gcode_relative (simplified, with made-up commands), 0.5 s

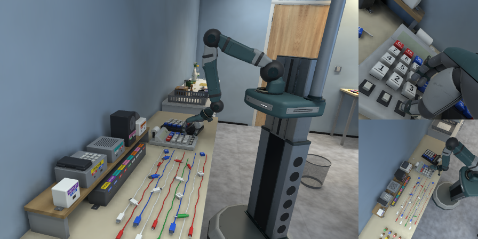R 402 -204 860, 14 -6 -99, 81 -57 15, 38, tips 15 19 124, 24 73 126, 7 72 125. Base. Camera 846 963 1373, -29 -90 -32, -96 29 5

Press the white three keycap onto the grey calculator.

G91 G1 X-9.6 Y5.6 Z-13.3 A3.1 B6.7 C1.7 S36.6
M100 (thumb) -0.3 2.9 -0.2
